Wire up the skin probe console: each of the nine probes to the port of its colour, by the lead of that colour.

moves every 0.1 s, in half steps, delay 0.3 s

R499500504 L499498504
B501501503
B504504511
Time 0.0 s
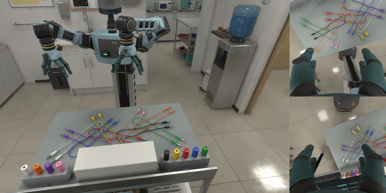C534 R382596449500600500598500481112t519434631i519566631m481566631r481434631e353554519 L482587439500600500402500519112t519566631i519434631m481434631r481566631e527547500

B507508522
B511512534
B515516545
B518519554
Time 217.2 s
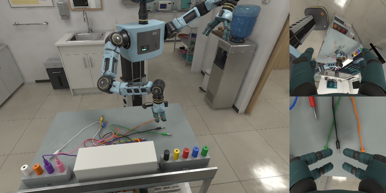C534 R524661423503600498480503598020t519482609i519518609m481518609r481482609e450616449 L606557491467591477558500418112t519566631i519434631m481434631r481566631e607530576

hold
hold
hold
hold
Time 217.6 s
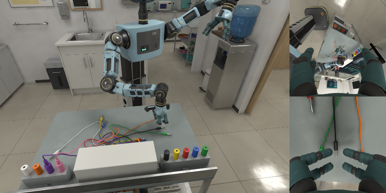C534 R524665424500600500474500597020t519482609i519518609m481518609r481482609e452616449 L605557492467591476558500418112t519566631i519434631m481434631r481566631e607530576

hold
R496498499
hold
hold
R498500500
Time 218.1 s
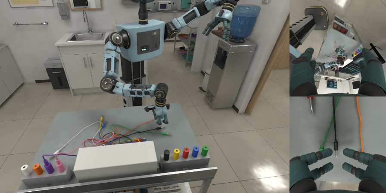C534 R524665424501600500475500597020t519482609i519518609m481518609r481482609e452616449 L605557492467591476558500418112t519566631i519434631m481434631r481566631e607530576

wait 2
R490514497
R483532492500498500500
R472552488
R470564486
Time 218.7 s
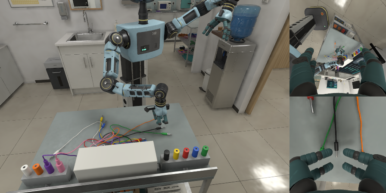C534 R524665423501600500475500597020t519482609i519518609m481518609r481482609e452616449 L605557491467591476558500418112t519566631i519434631m481434631r481566631e607530576

R474562489498498500500
R483552492
R492538497
R496526501500500500500
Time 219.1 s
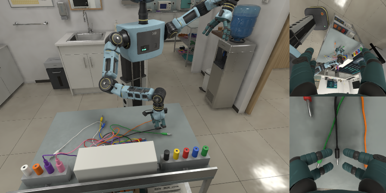C534 R520674421500600500474500596020t519482609i519518609m481518609r481482609e449617450 L605557491467591476558500418112t519566631i519434631m481434631r481566631e607530576

R498516502
hold
hold
Rt500499500
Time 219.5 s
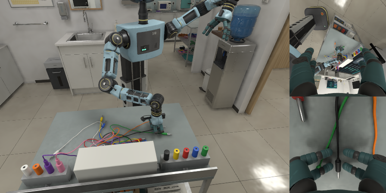C534 R519680420500600500473500596020t519482609i519518609m481518609r481482609e449618451 L605557492467591476558500418112t519566631i519434631m481434631r481566631e607530576

hold
Rm500501501
Rt500504501i500496501m500496501r500504501
hold
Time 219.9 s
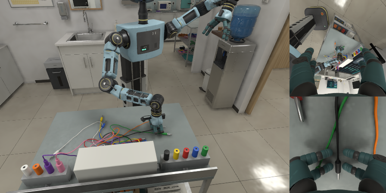C534 R519680420500600500473500596019t519482609i519518609m481518609r481482609e449618451 L605557492467591476558500418112t519566631i519434631m481434631r481566631e607530576

Rt500504501i500496501m500496501r500504501
Rt500505500i500495500m500495500r500505500
Rt500505500i500495500m500500501r500500501
Rt500505500i500495500m500501500r500499500
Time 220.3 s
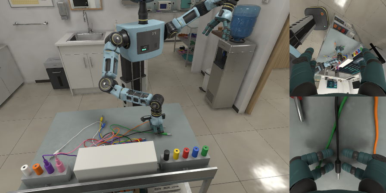C534 R519680420500600500473500596014t519485609i519515609m481515609r481485609e449618451 L605557492467591476558500418112t519566631i519434631m481434631r481566631e607530576

Rt500505500i500495500
Rt500504501i500496501
Rt500504501i500496501
Rt500500501i500500501
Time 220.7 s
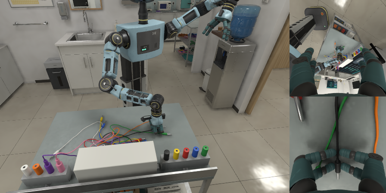C534 R519681420500600500473500596002t519491609i519509608m481514608r481486608e449618451 L605557492467591476558500418112t519566631i519434631m481434631r481566631e607530576

Rt500507495i500489492m500489493r500511493
Rt500513488i500481481m500479483r500520483
Rt500517482i500476472m500476474r500524474
Rt500515484i500478474m500477476r500523476
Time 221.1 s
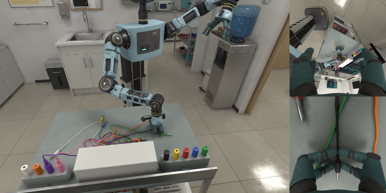C534 R519680420500600499473500596000t519493609i519509609m481514609r481486609e449618451 L605557492467591476558500418112t519566631i519434631m481434631r481566631e607530576

Rt500514486i500479476r500522478
hold
R492500499
R479496495
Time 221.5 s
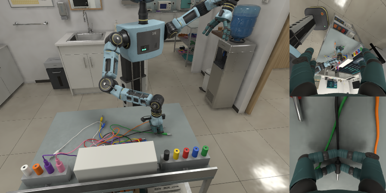C534 R519681420500600500473500596000t519496606i519505607m481511607r481489606e449618451 L605557492467591476558500418112t519566631i519434631m481434631r481566631e607530576

R462482491
R450460487i500479477
R452440488
R463432493
R479444497
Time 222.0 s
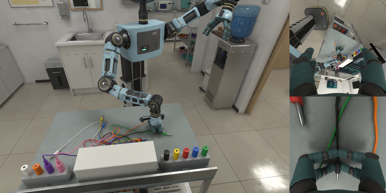C534 R515680419500600500473500596000t519496606i519505607m481511607r481489606e444617451 L605557491467591476558500418112t519566631i519434631m481434631r481566631e607530576

R490466499
hold
hold
hold
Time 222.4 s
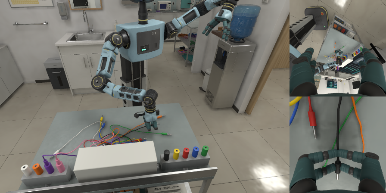C534 R510670418500600499473501596000t519496606i519505607m481511607r481489606e440614449 L605557492467591476558500418112t519566631i519434631m481434631r481566631e607530576

hold
R498480500494496501500
R500460498488490504500
R500440482469478508500e496486488
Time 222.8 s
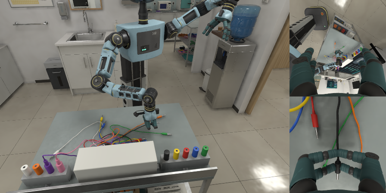C534 R509669418500600500473500596000t519496606i519505607m481511607r481489606e439613449 L605557491467591477558500418112t519566631i519434631m481434631r481566631e607530576

R497432464451464513500
R500424441436452519500
R502418425431448524500
R510414412428450532500
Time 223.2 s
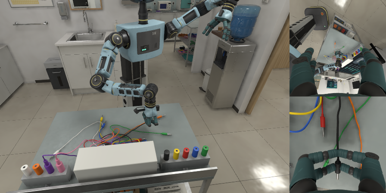C534 R509661415497599485463513592000t519496606i519505607m481511607r481489606e438611447 L605557491467591477558500418112t519566631i519434631m481434631r481566631e607530576

R515410403429454540500
R522408398430462548500
R530408395431468554500
R538408396432474562500
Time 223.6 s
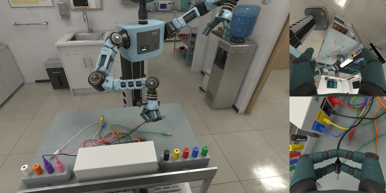C534 R510648402493586450437535570000t519496606i519505607m481511607r481489606e438606444 L605557491467591476558500418112t519566631i519434631m481434631r481566631e607530576

R544408395432480566500
R552412396435488570500
R557422399437496571500
R554442410445500566500
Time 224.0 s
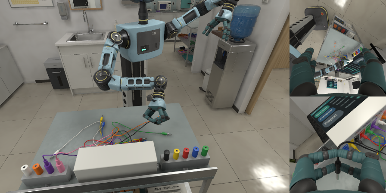C534 R515632383482556419415533542000t519496606i519505607m481511607r481489606e447601438 L605557491467591477558500418112t519566631i519434631m481434631r481566631e607530576

R546466423451502557500
R530492441467502539500
R514512458
R503516475493500507500
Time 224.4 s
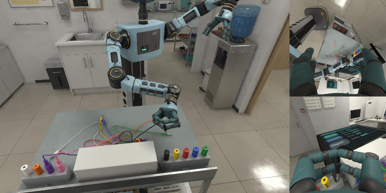C534 R524620366469515406406509532000t519496606i519505607m481511607r481489606e466597436 L605557491467591476558500418112t519566631i519434631m481434631r481566631e607530576

hold
hold
hold
R498502502
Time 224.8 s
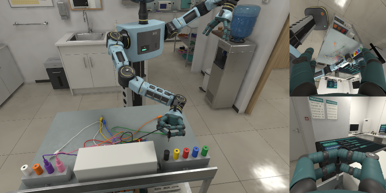C534 R527620358467499406406500533000t519496606i519505607m481511607r481489606e478597440 L605557492467591476558500418112t519566631i519434631m481434631r481566631e607530576

hold
hold
hold
hold
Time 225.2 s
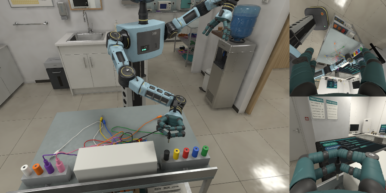C534 R527621358468500405405500532000t519496606i519505607m481511607r481489606e478597440 L605557492467591476558500418112t519566631i519434631m481434631r481566631e607530576

R496508503e502510502 L496508503e499508496
R496524501e502526502 L496524503e499524496
R496540501e504544501 L498542502e499542496
R498548500e504552501 L498550500e501552494
R498546502e504550501 L498546500e501548494
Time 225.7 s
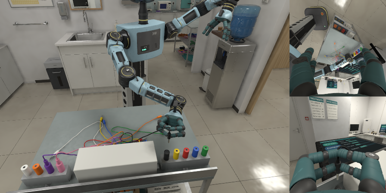C534 R527621358468500405405500532000t519496606i519505607m481511607r481489606e478597440 L605557492467591476558500418112t519566631i519434631m481434631r481566631e607531576

R498532502e504534501 L496532501e499534496
L496514503
hold
hold
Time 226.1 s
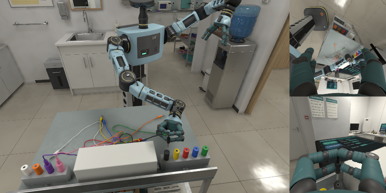C534 R527629358468500405405500532000t519496606i519505607m481511607r481489606e478605440 L605565491467591477558500418112t519566631i519434631m481434631r481566631e607538576

hold
hold
R498506498501500504500
R497514496499500506500
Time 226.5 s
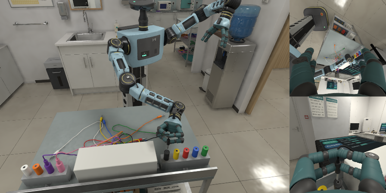C534 R527631358468500405405500532000t519496606i519505607m481511607r481489606e478607440 L605567492467591476558500418112t519566631i519434631m481434631r481566631e607540576

R495518497499500506500
R496518499
R496516501
R498516502
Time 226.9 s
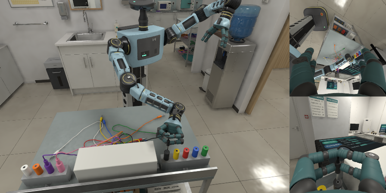C534 R527632358467499405405498533000t519496606i519505607m481511607r481489606e479607440 L605567492467591476558500418112t519566631i519434631m481434631r481566631e607540576

R498516502
R498516502
hold
hold
